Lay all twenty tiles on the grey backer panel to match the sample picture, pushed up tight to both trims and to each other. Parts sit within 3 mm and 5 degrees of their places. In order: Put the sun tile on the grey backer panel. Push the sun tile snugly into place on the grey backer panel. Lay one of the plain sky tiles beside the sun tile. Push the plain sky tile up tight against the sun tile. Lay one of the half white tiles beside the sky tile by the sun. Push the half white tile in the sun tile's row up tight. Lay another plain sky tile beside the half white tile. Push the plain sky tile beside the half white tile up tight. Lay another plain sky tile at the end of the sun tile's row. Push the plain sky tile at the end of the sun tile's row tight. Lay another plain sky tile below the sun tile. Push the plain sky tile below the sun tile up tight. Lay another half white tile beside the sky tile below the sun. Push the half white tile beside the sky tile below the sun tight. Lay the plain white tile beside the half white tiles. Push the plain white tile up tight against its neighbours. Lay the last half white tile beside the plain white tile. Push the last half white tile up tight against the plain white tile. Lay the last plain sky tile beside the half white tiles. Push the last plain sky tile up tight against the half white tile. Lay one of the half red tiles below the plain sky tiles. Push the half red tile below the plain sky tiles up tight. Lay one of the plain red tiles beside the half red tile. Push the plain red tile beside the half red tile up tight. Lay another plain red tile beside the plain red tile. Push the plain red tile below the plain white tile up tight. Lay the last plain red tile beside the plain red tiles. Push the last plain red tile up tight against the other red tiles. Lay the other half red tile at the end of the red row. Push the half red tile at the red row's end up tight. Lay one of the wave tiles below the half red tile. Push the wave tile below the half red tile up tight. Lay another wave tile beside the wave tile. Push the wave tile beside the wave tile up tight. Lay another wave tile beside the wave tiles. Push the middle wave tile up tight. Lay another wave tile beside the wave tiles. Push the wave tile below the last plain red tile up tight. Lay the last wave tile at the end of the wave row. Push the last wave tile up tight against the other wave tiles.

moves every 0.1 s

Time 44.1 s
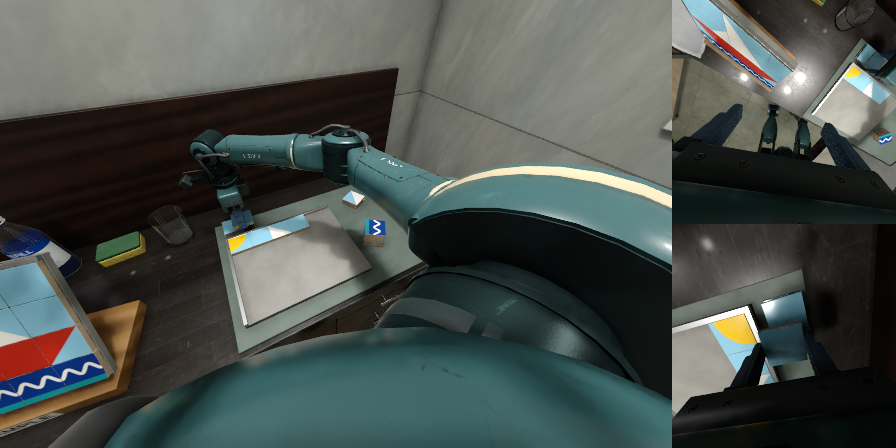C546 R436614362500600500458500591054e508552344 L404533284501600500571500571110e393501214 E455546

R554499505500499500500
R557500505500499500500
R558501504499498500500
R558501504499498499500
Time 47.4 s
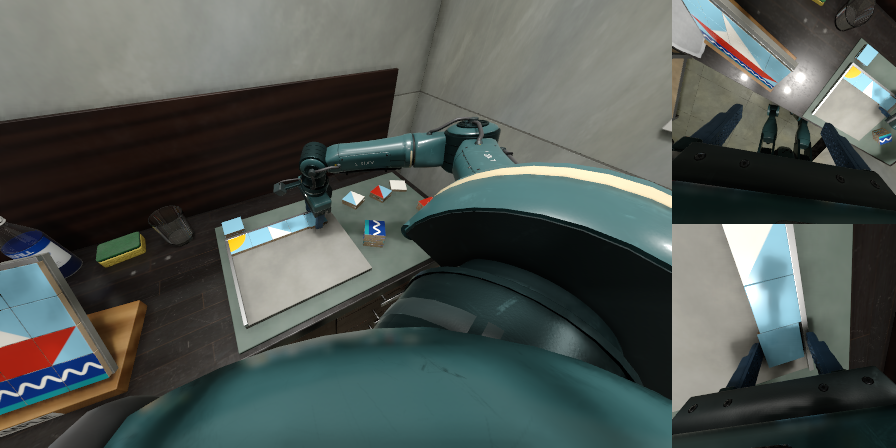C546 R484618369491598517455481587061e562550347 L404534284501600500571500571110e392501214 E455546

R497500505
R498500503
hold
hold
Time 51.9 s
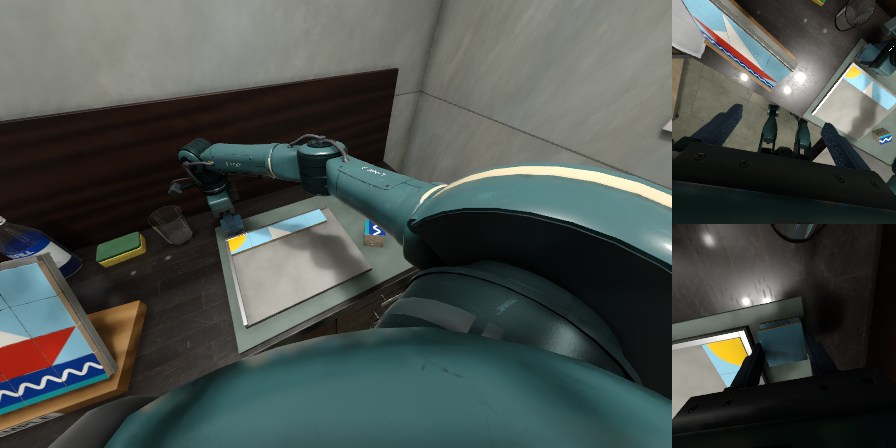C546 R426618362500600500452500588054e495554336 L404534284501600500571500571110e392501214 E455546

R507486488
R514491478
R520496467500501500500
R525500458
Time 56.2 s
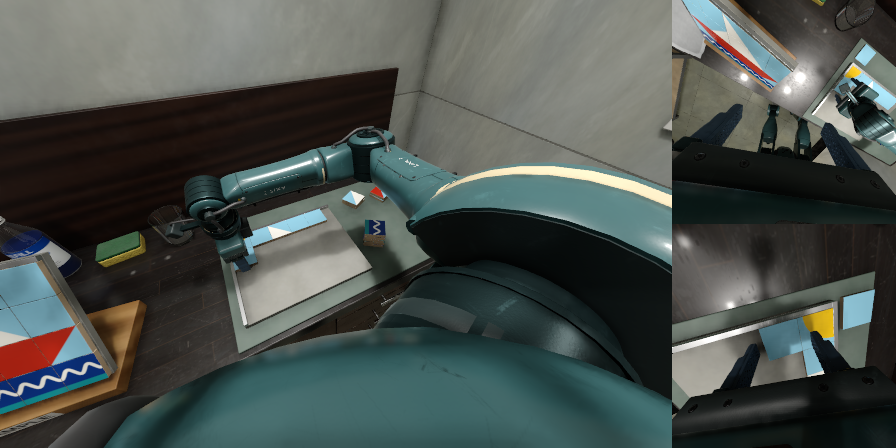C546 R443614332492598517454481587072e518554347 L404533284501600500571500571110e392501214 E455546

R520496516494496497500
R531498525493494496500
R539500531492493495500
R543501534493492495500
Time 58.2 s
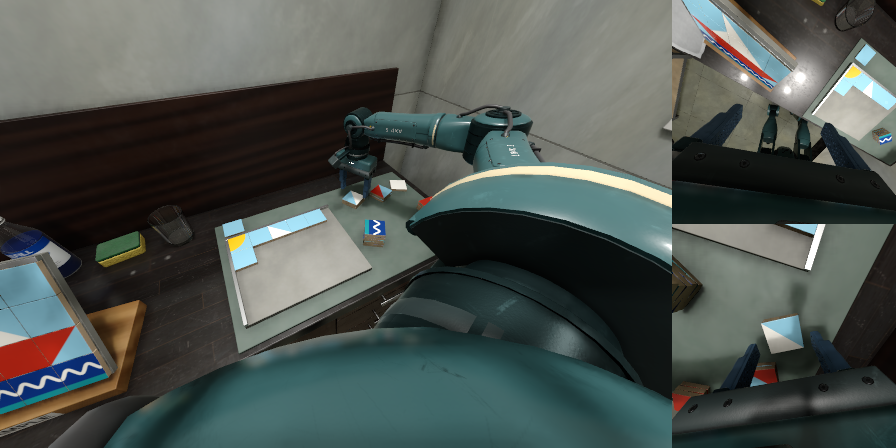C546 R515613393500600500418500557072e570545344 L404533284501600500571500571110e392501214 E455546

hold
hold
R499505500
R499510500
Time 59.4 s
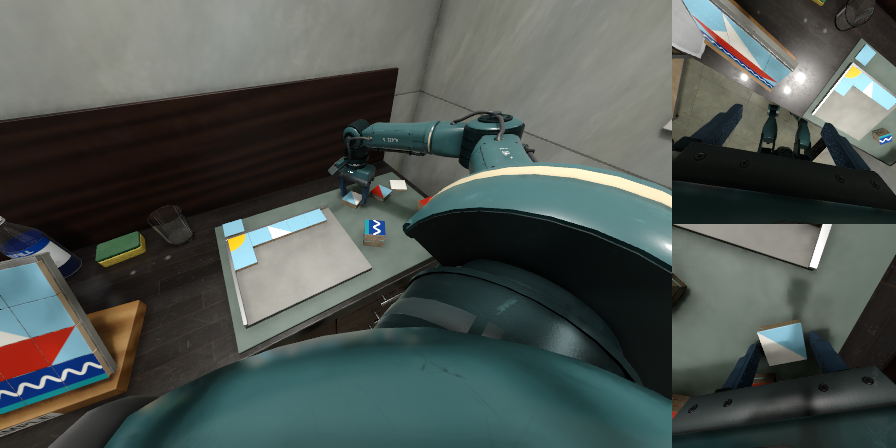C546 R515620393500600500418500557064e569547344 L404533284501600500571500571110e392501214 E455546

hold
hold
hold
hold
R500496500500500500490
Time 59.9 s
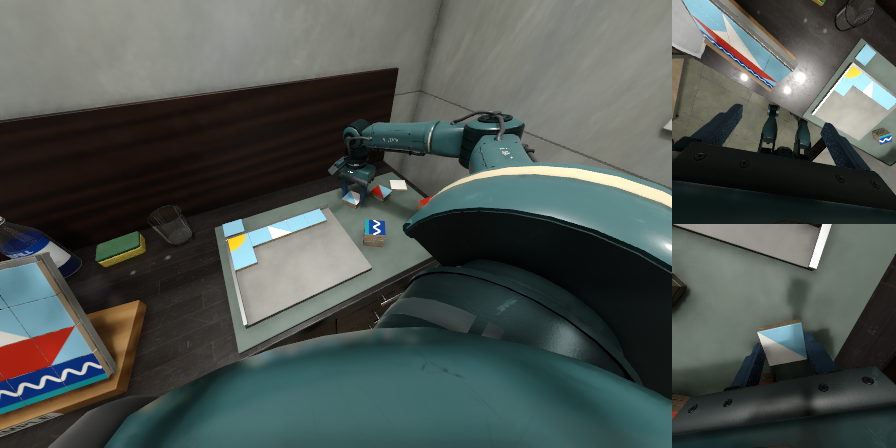C546 R515620393500600500418500557054e569547344 L404533284501600500571500571110e392501214 E455546

R499492500
R496488496500501500500
R490486489500503500500
R480489480500505500500
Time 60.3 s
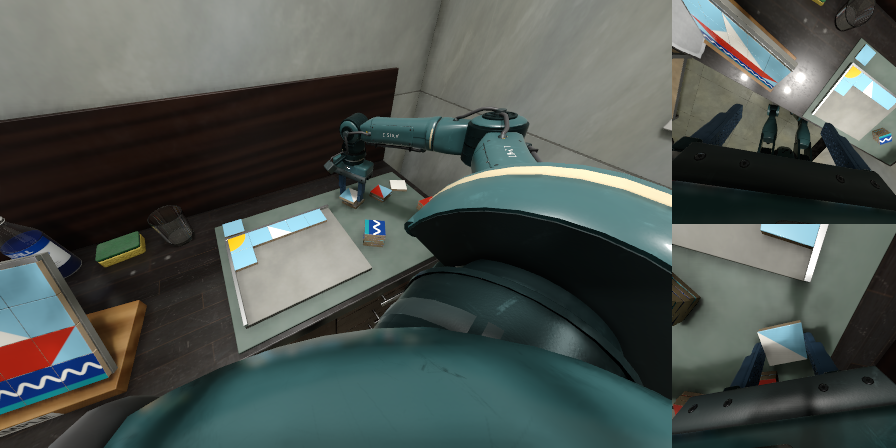C546 R513616391500600500419500558054e569546344 L404533284501600500571500571110e392501214 E455546

R470493471500507500500
R462497464500509500500
R458499459500510501500
R458501457500510501500
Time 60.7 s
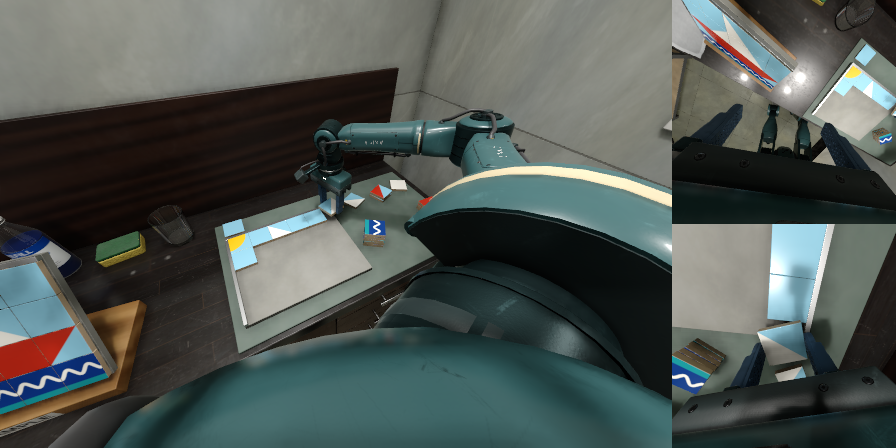C546 R495614373500600501428500570054e565547346 L404533284501600500571500571110e392501214 E455546

R458501457500511500500e474503508
R457500457500511500500e470503508
R456500457500511501500e467505507
R457501457499511501500
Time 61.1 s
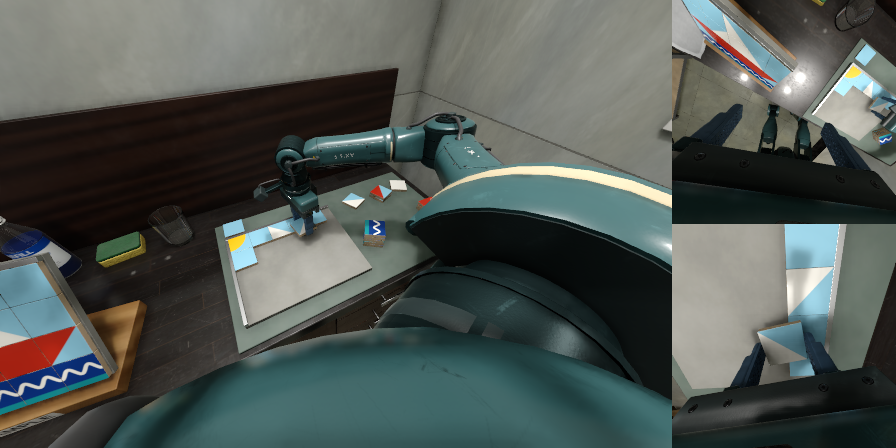C546 R478614356500600501439500579054e552549349 L404533284500600500571500571110e392501214 E455546

R458500459499510500500
R462501462500509500500
R467501466500508501500
R476501476500506501500
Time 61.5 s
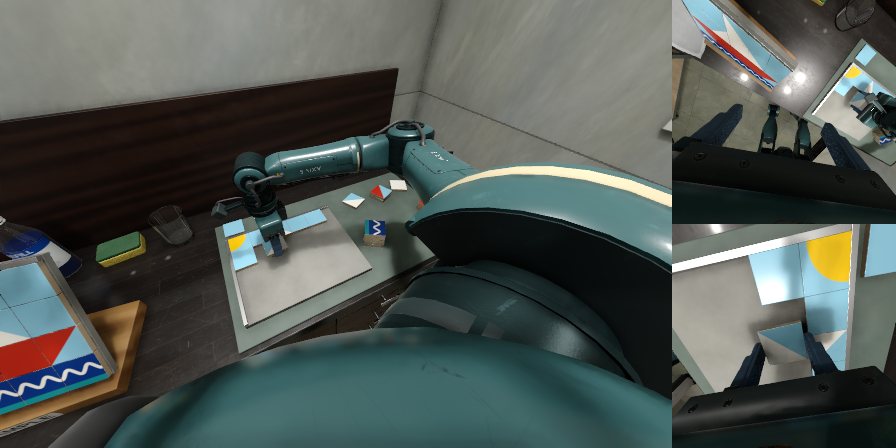C546 R460614338500600500452500587054e535552350 L404533284501600500571500571110e392501214 E455546

R486501486500504500500
R494501493
hold
hold
hold
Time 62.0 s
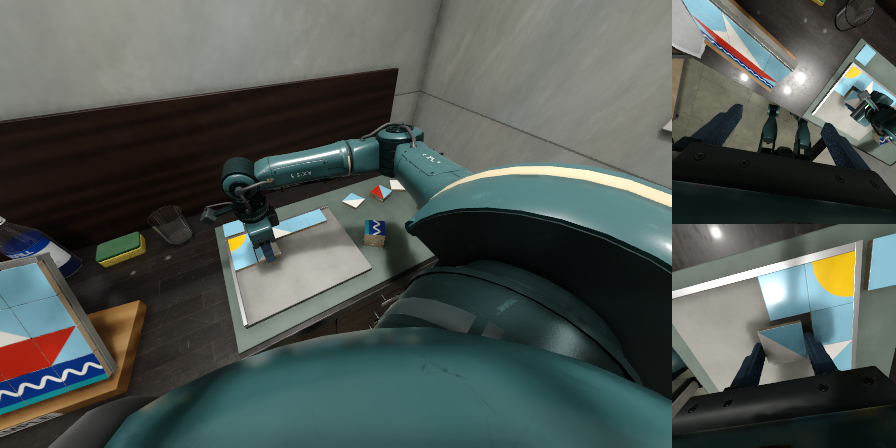C546 R458615335500600500454500589054e531553349 L404533284501600500571500571110e392501214 E455546

hold
R500503500
R500507500
R500509500500501500500
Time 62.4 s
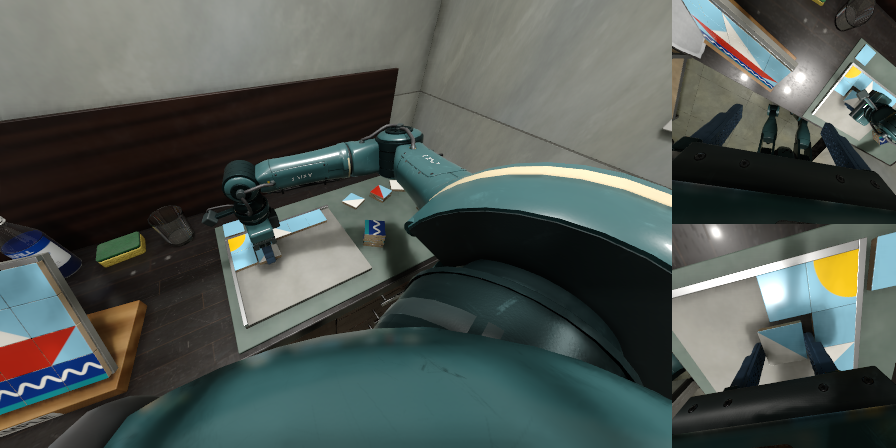C546 R458617335500600500454500589054e531554349 L404533284501600500571500571110e392501214 E455546

R499509500
R498507499
R497505499
R497503499
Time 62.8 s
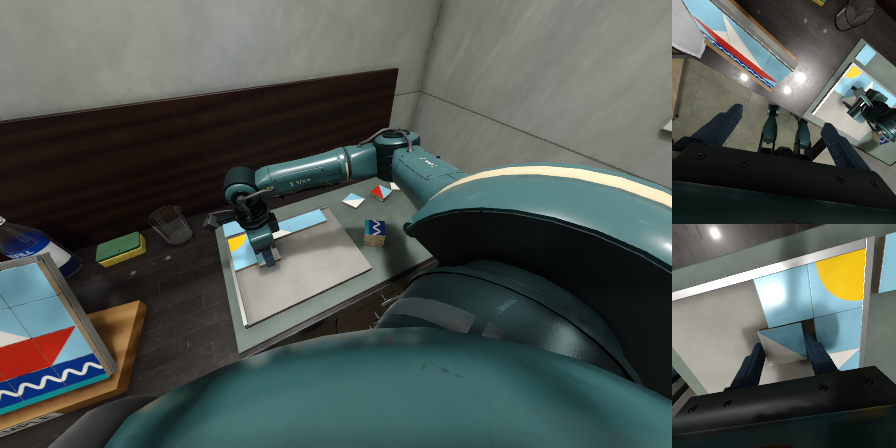C546 R457620335500600500455500589054e530555349 L404533284501600500571500571110e392501214 E455546

R498502499500500500510
R499501499500500501507
hold
R500500500500500500500
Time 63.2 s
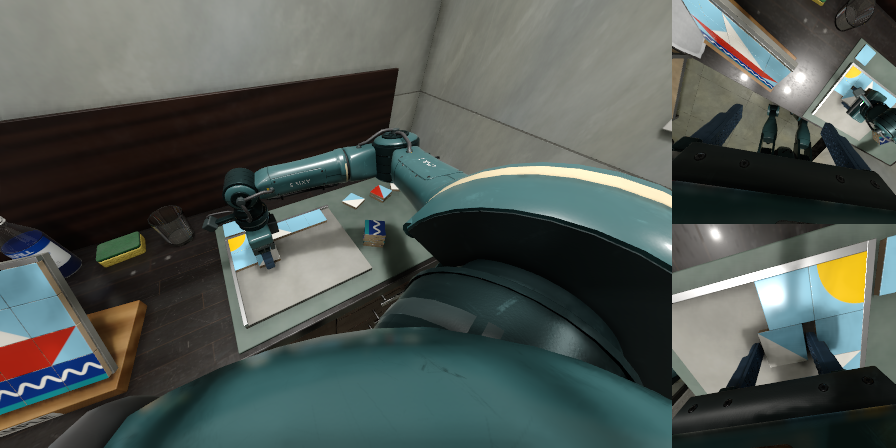C546 R457620334500600500454500589061e530556349 L404533284501600500571500571110e392501214 E455546

R500499500501500500500
R500497501506500503500
R499495502511499506500
R498495502512499506500
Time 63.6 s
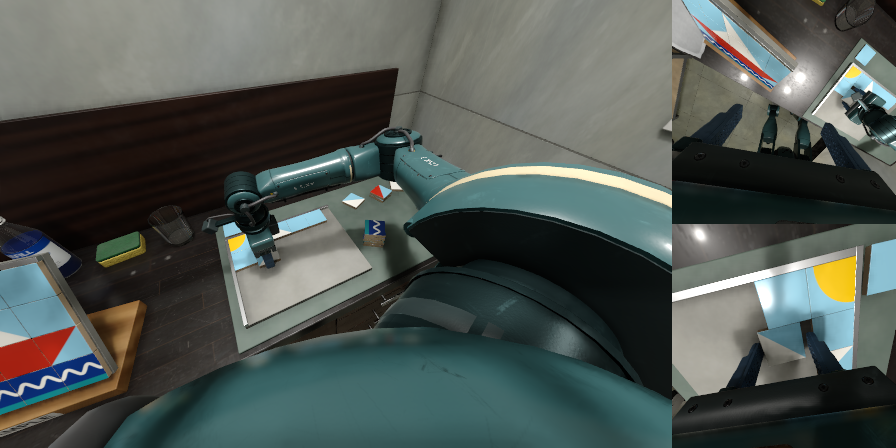C546 R456619335494599511454488588061e531555349 L404533284501600500571500571110e392501214 E455546

R497497504509500505500
R495499507505500503500
R494500508
R495500507
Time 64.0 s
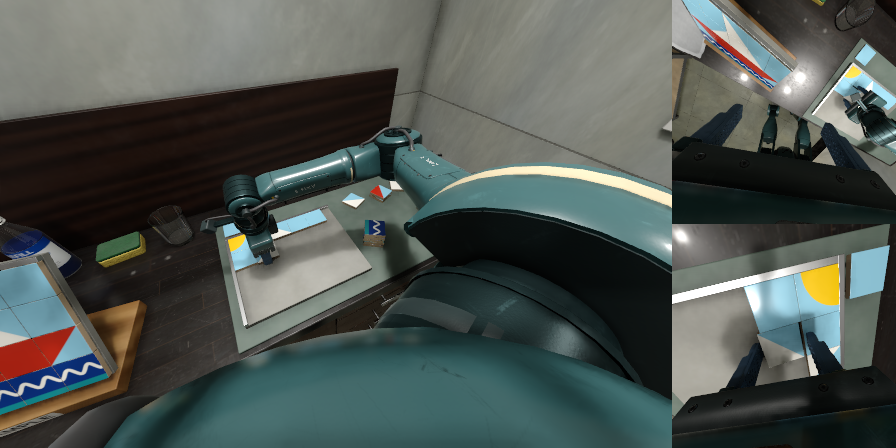C546 R454618338491598517455480587061e531555349 L404533284501600500571500571110e392501214 E455546

R497500505
R498500503
hold
hold
R500496500
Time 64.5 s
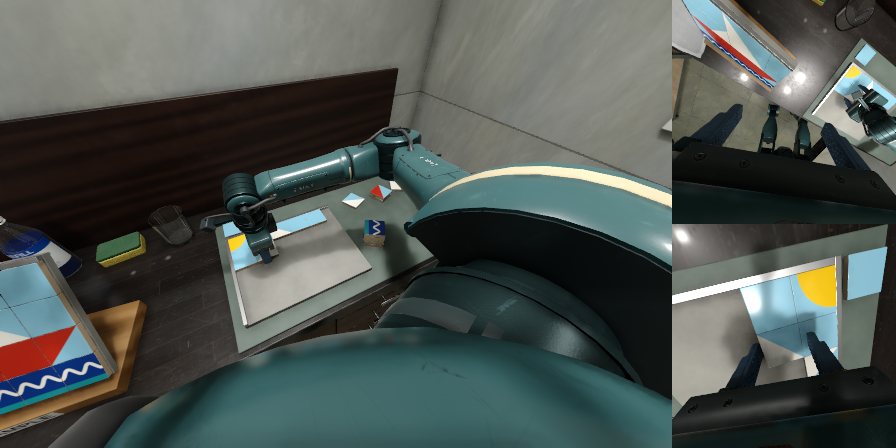C546 R454618338491598517454481587062e530555349 L404533284500600500571500571110e392501214 E455546

R502492498500500500510
hold
R501498499499500499500
R502499499497500498500
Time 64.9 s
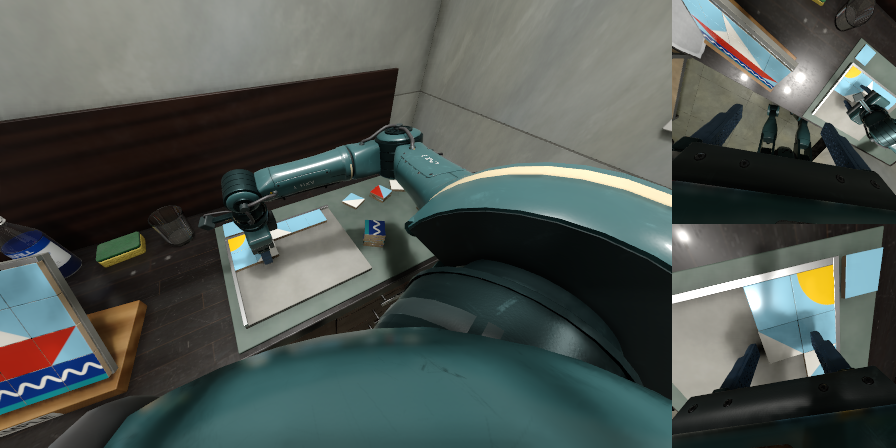C546 R454616338491598517454481587072e531554349 L404533284501600500571500571110e392501214 E455546

R504498501495501498500
R513499508493502497500
R524499516492503496500
R536499524492505496500
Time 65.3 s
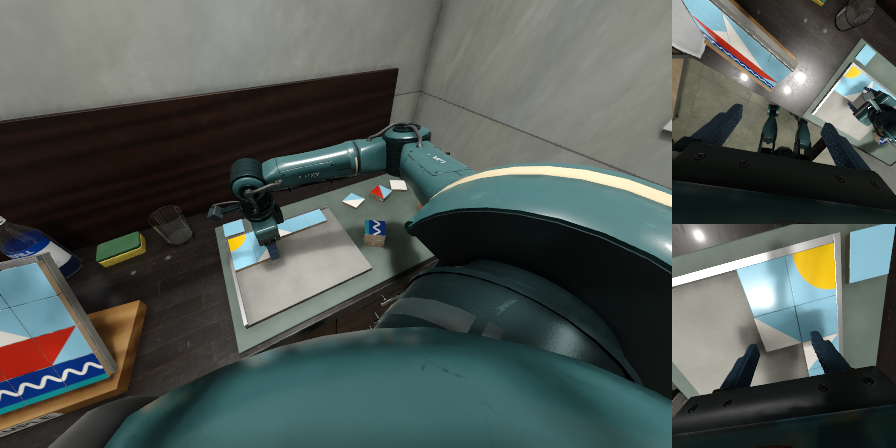C546 R458615340495600508456490589072e536553350 L404533284501600500571500571110e392501214 E455546

R544499531493506497500e540491500
R547499534496507498500e542488498
R548498536498507499500e541491495
R548499537499507499500
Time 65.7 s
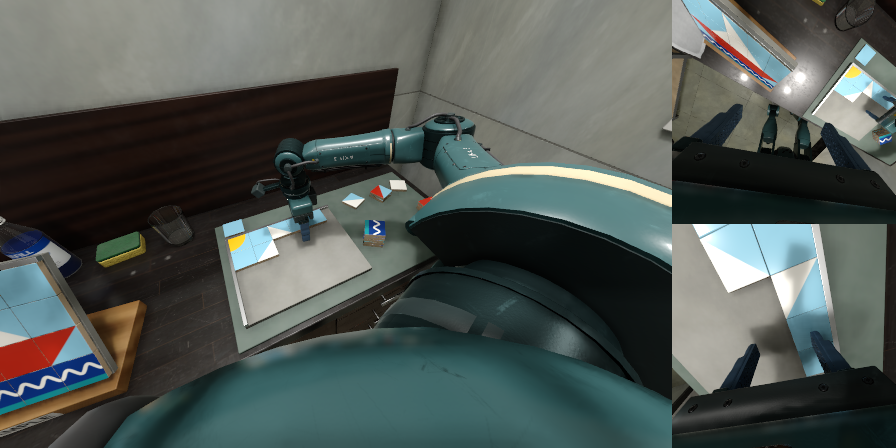C546 R480615356500600500466500594072e554549349 L404533284501600500571500571110e392501214 E455546

R548500537500507500500
R549500537500508500500
R549500537500508500500
R548500536500507499500
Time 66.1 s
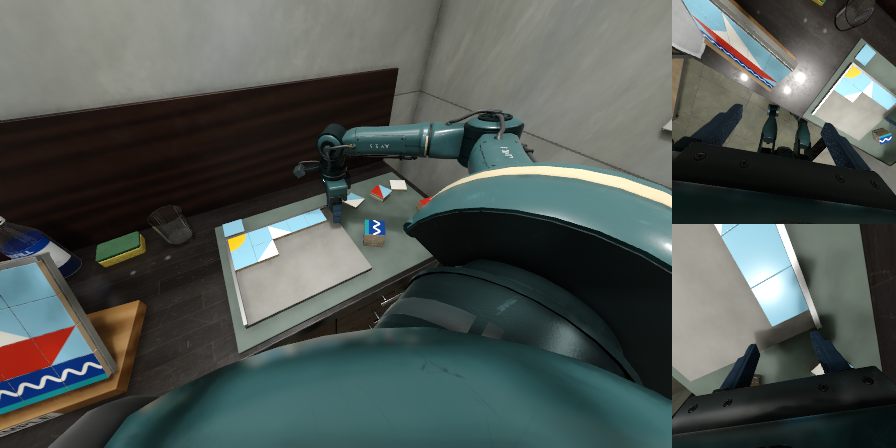C546 R499614371499600500475500597072e569546344 L404533284501600500571500571110e392501214 E455546

R548500537500507499500
R547500536501507500500
R548501536501507500500
R548501536500507500500
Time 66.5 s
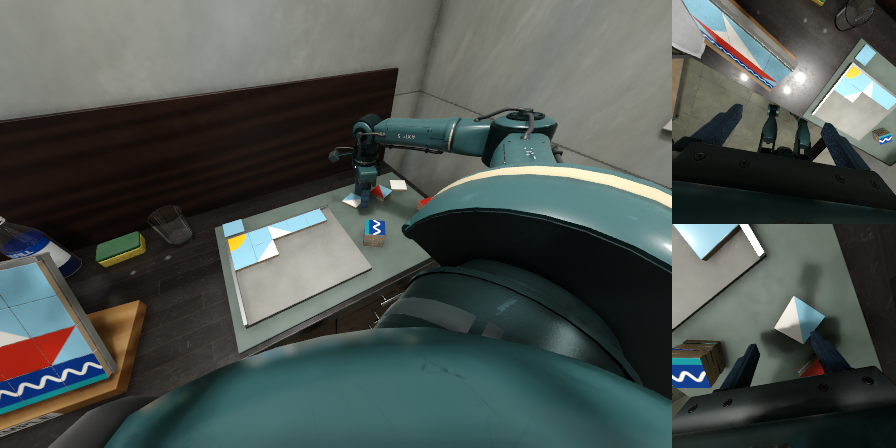C546 R520615387500600500486500599072e577544340 L404533284501600500571500571110e392501214 E455546

R548501537500507500500
R547501536500507500500
R547502536500508499500
R542502532500507499500e488501507
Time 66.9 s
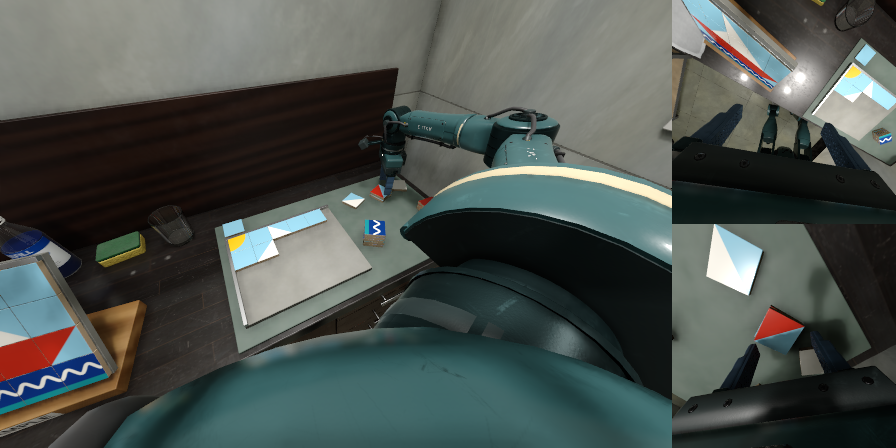C546 R544615406500600500499500600072e577545340 L404533284501600500571500571110e392501214 E455546

R537501528500505500500
R525500520501504500500
R515501511
R507500505500501499500
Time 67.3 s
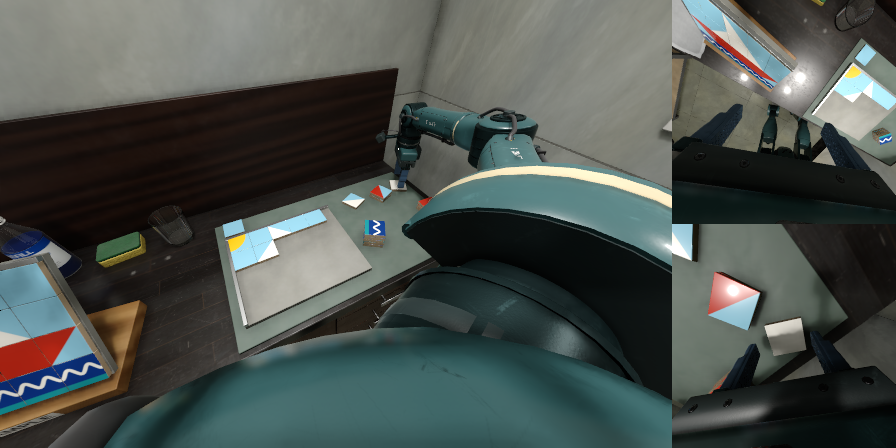C546 R555616415500600500505500600072e572546343 L404534284500600500571500571110e392501214 E455546

R502500502
hold
hold
hold
R499505500
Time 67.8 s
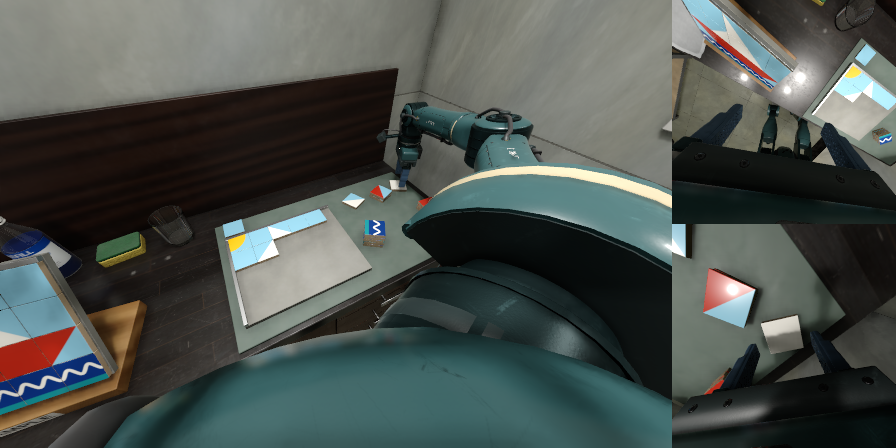C546 R557616416500600500505500600072e571546344 L404534284501600500571500571110e392501214 E455546

R499510501
R500512501
R500511501
R499509500
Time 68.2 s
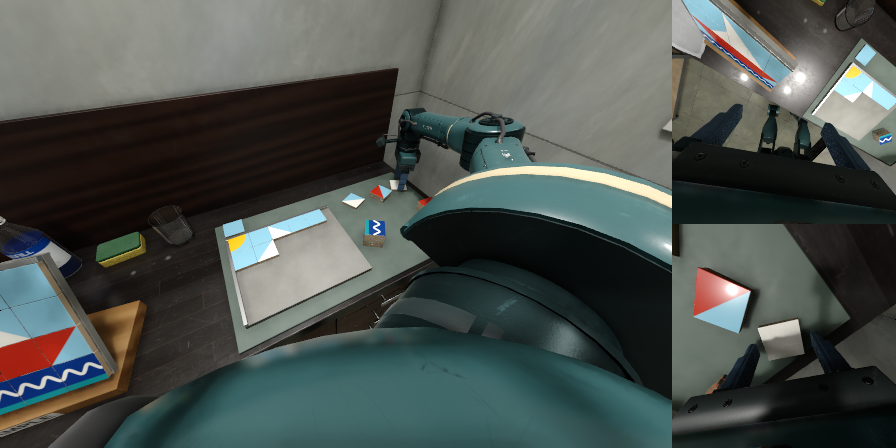C546 R556620416500600500506500600072e569548344 L404534284501600500571500571110e392501214 E455546

R500507500500500500473
R500505500
R500503500
hold
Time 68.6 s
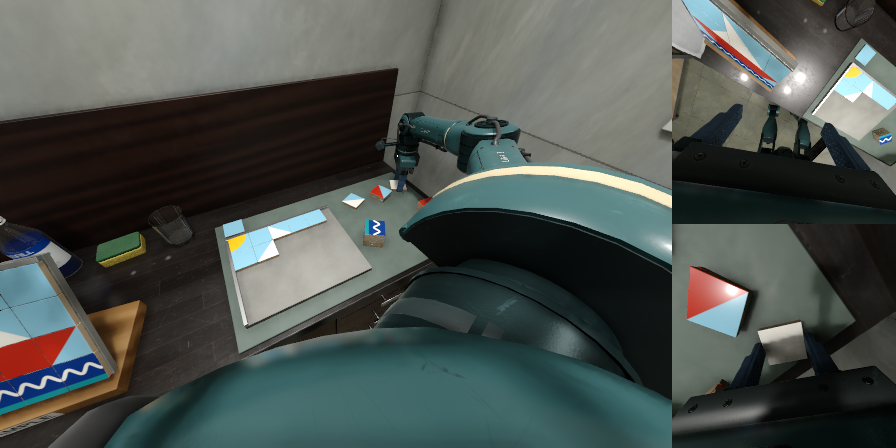C546 R556622416500600500506500600055e568549344 L404533284501600500571500571110e392501214 E455546

hold
R500494500500500500490
R500487500500500500490
R499481499
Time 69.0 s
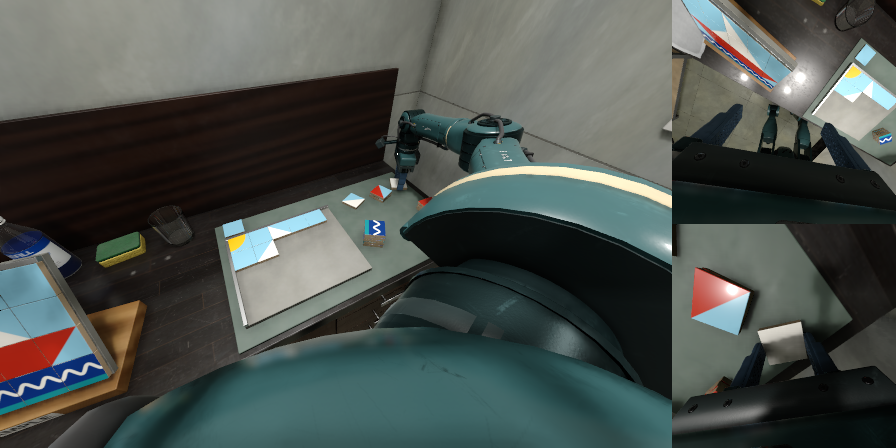C546 R556620416500600500505500600054e569548344 L404534284501600500571500571110e392501214 E455546

R497479497
R489485491500498500500
R479493483500496500500
R468498474500494500500
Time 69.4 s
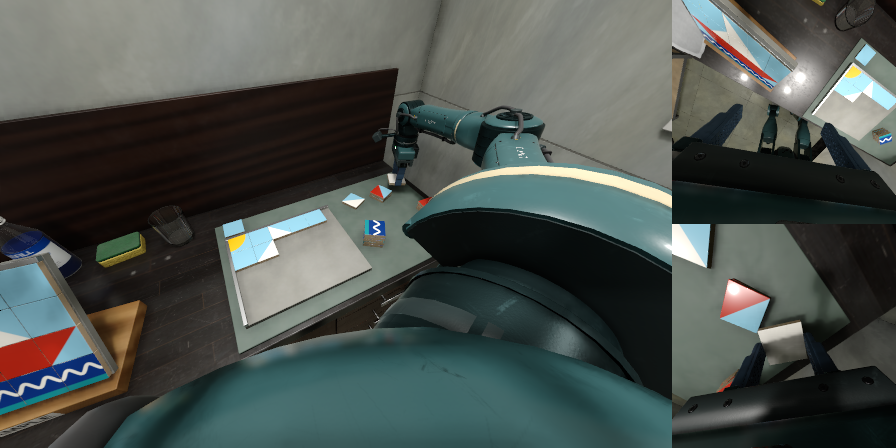C546 R553614413500600500503500600054e575545342 L404533284501600500571500571110e392501214 E455546

R460499467500493500500
R457500463500492500500
R455500462500492501500
R454500462500492501500
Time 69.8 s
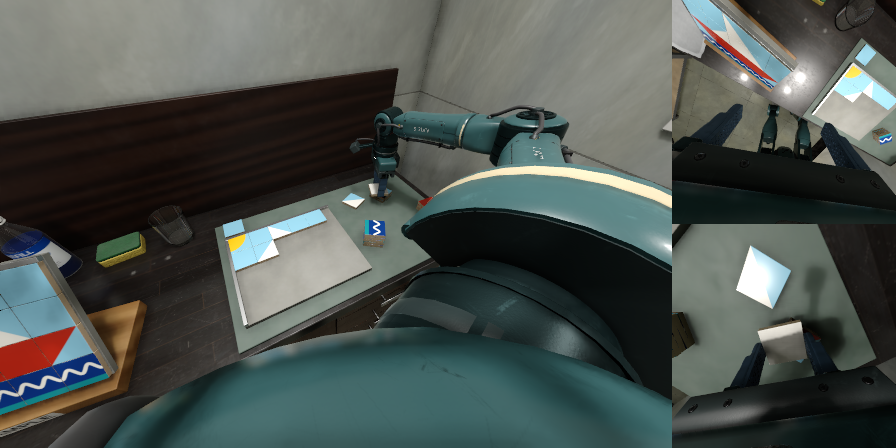C546 R533614395500600501491499600054e580543339 L404533284501600500571500571110e392501214 E455546

R454500462500492500500
R453500461499492500500
R454500462499492500500e487500508
R454501462500492500500
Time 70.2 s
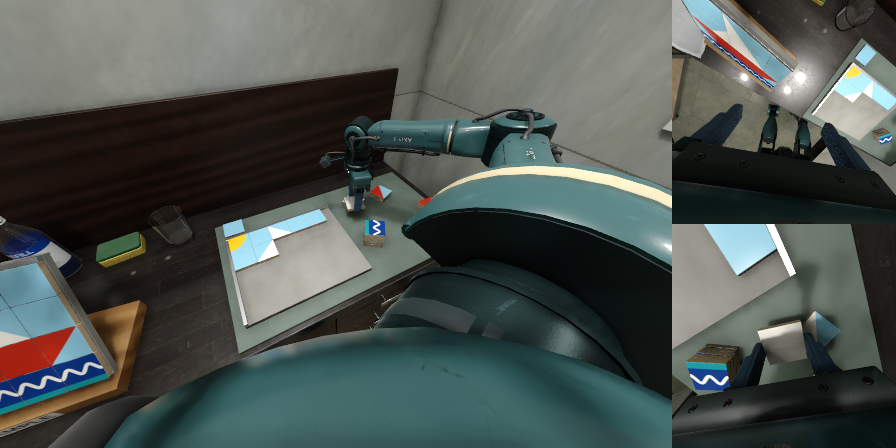C546 R512614378501600500478500598054e576544341 L404533284501600500571500571110e392501214 E455546

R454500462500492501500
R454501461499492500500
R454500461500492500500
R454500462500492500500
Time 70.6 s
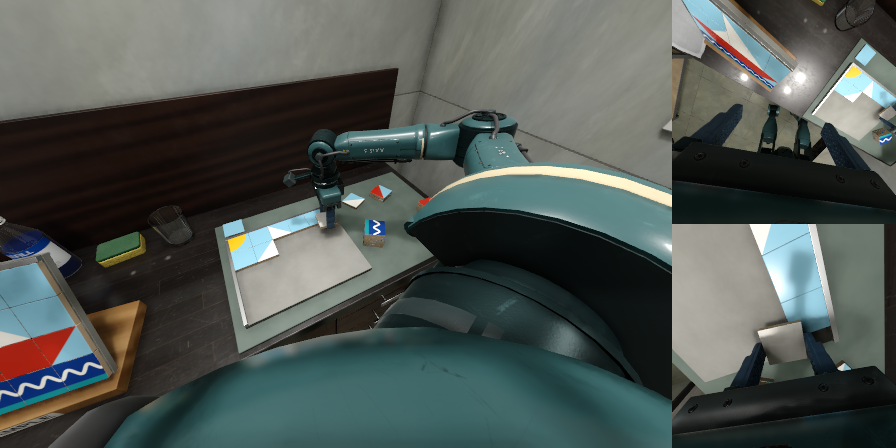C546 R492614360500600500466500594054e564547346 L404533284500600500571500571110e392501214 E455546

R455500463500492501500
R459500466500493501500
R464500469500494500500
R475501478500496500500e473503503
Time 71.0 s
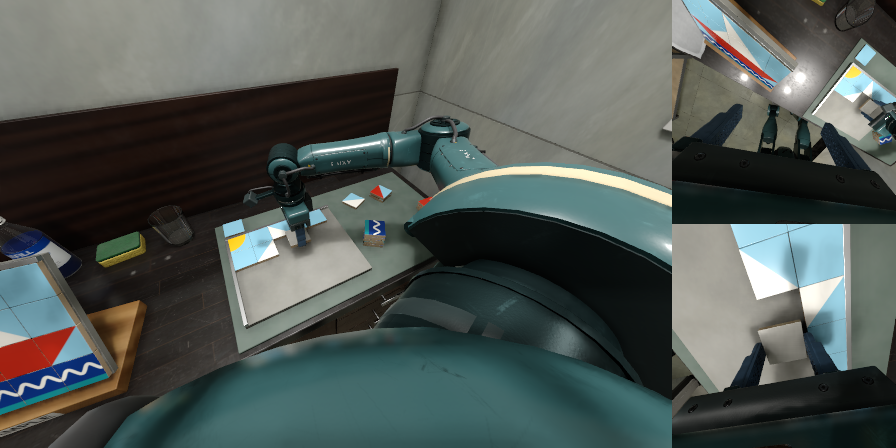C546 R474614345500600500456500590054e548551349 L404533284500600500571500571110e392501214 E455546

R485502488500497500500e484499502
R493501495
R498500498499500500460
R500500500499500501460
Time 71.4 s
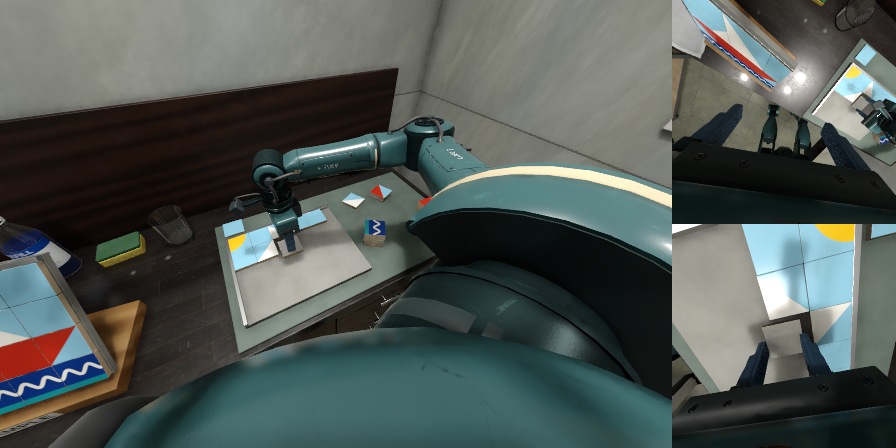C546 R470614341500600500454500589044e544550350 L404533284501600500571500571110e392501214 E455546

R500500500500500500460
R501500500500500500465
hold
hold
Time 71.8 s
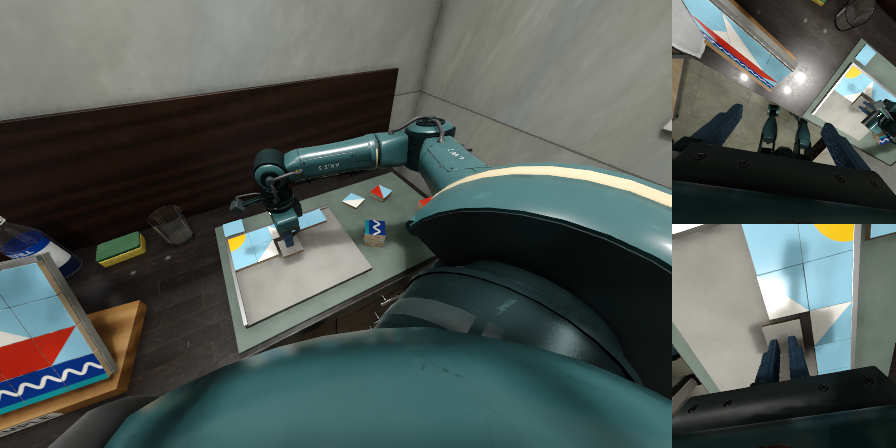C546 R470614341500600500454500589009e544550350 L404533284501600500571500571110e392501214 E455546

hold
R501499499505500503540
R501497499510500505540
R502497499512500506540
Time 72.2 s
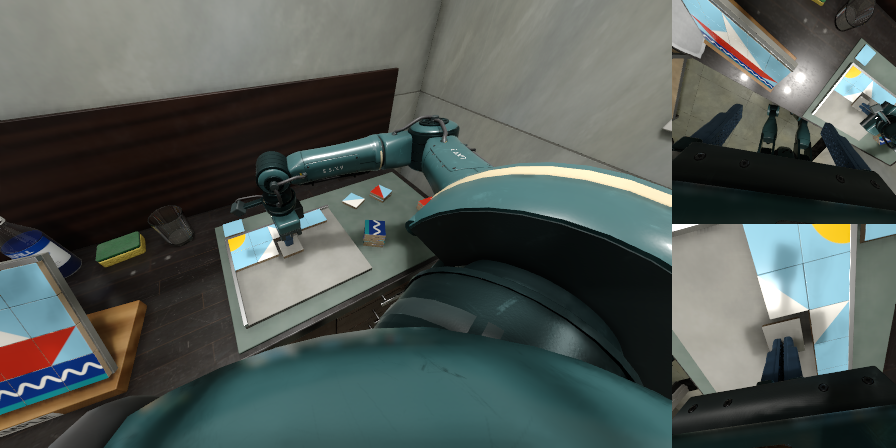C546 R470614341496600507454492588008e546550350 L404533284501600500571500571110e392501214 E455546

R501498499511500505540
R501499499506500503540
R501500500502500501536
hold
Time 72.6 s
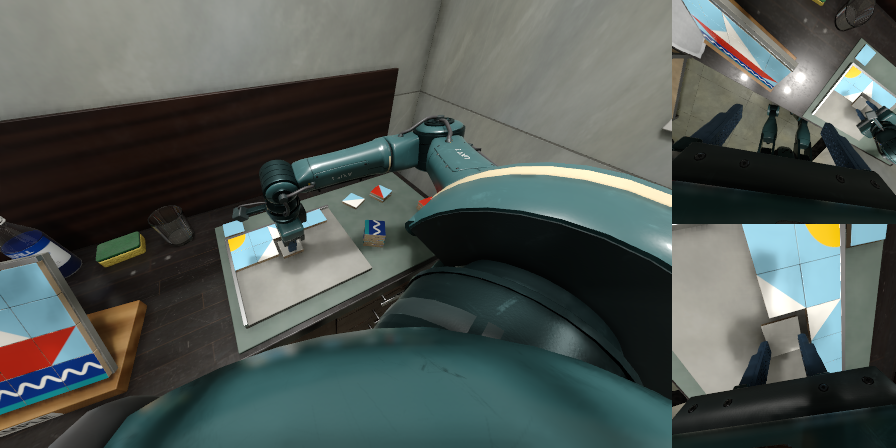C546 R471613341491598518455480587044e548550350 L404533284501600500571500571110e392501214 E455546

hold
hold
hold
R500505500
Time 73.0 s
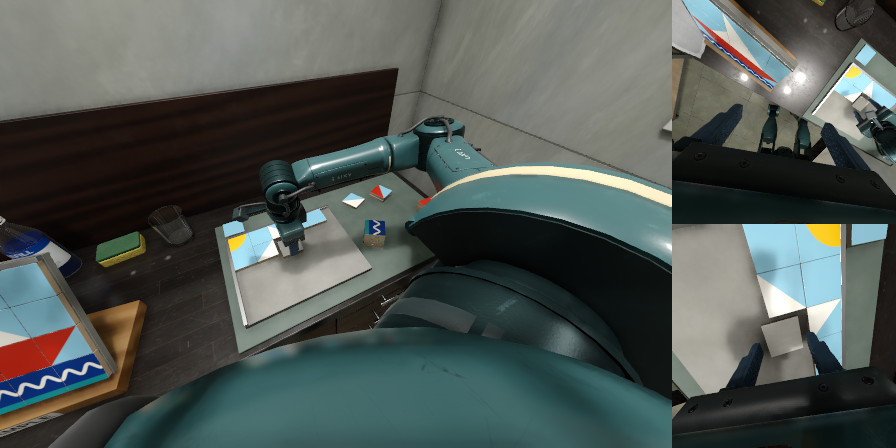C546 R471613341491598518455480587062e548550350 L404533284501600500571500571110e392501214 E455546

R500510500
R500511500
R499509500
R497506504
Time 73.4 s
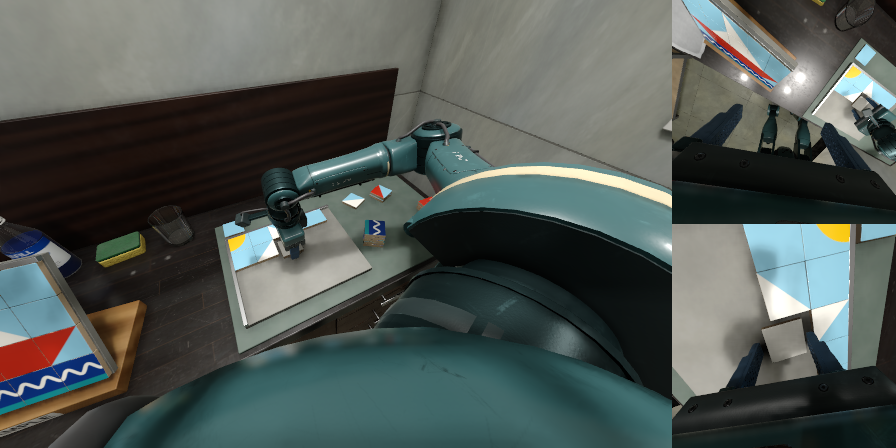C546 R471617341491598517455480587062e548552349 L404533284501600500571500571110e392501214 E455546

R494503509
R493501509
R494500508
R496499506
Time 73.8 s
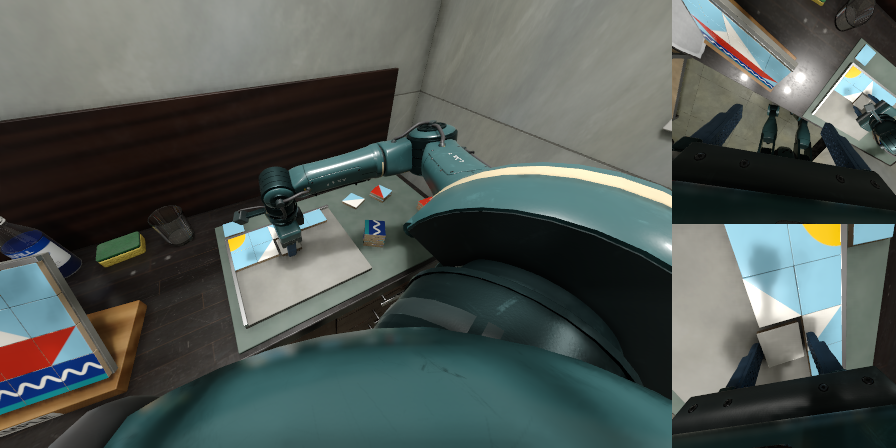C546 R468618344491598517455480587062e546552349 L404533284501600500571500571110e392501214 E455546

R497499504
hold
hold
R501496499
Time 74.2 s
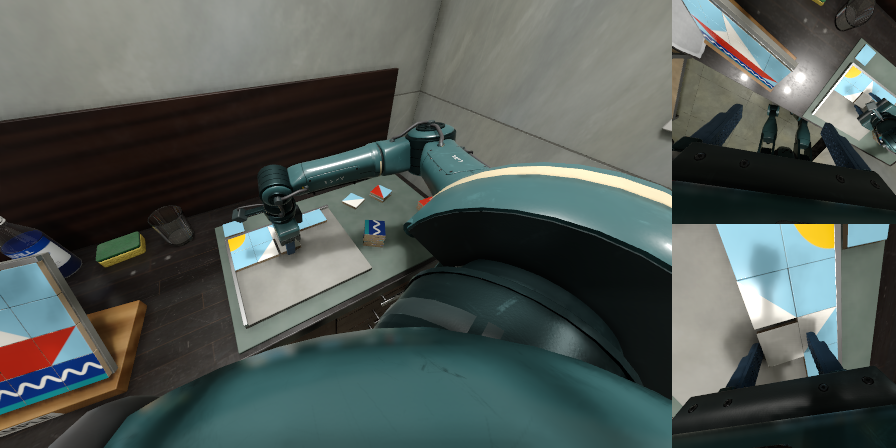C546 R467618345491598517455480587062e545552350 L404533284501600500571500571110e392501214 E455546

R501492497
R501492498499504501500
R501493500497510502500
R502494500494519503500
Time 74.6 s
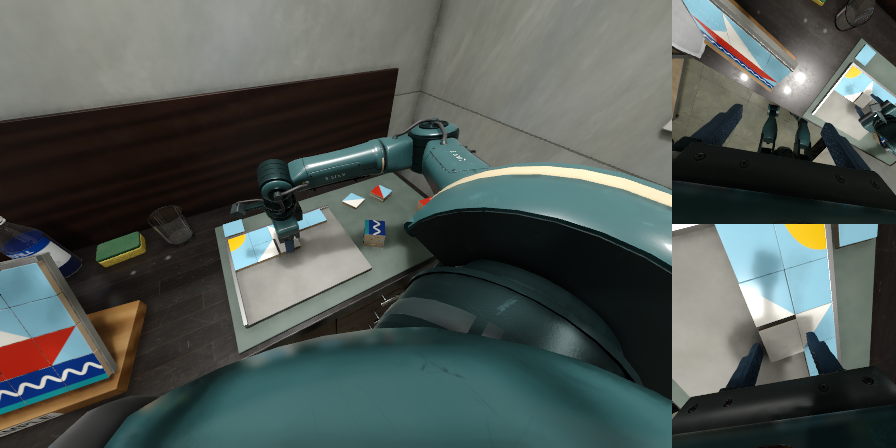C546 R468615345490598517459481589062e546551350 L404533284501600500571500571110e392501214 E455546

R502495500490528504500
R502497500488534504500
R502499501486538503500e505501499
R502500501486538503500
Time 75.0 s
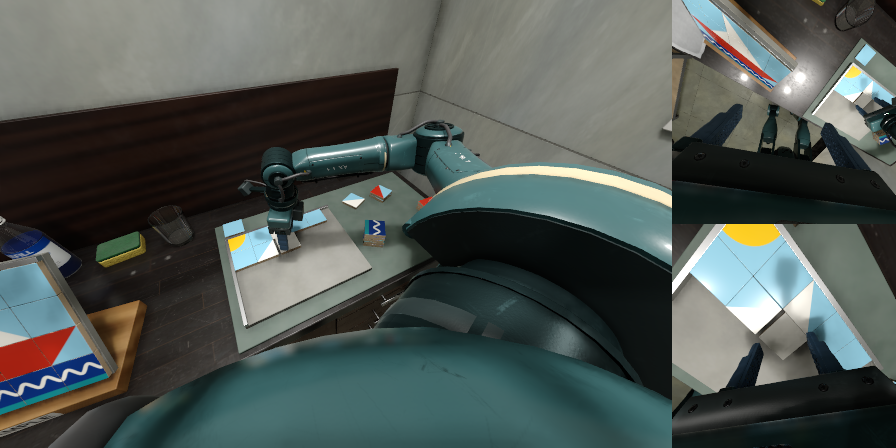C546 R469613345491600503511498599062e548552349 L404533284501600500571500571110e392501214 E455546

R502500501488539502500
R502500501490538501500
R501500502491538502500
R501500503492536502500
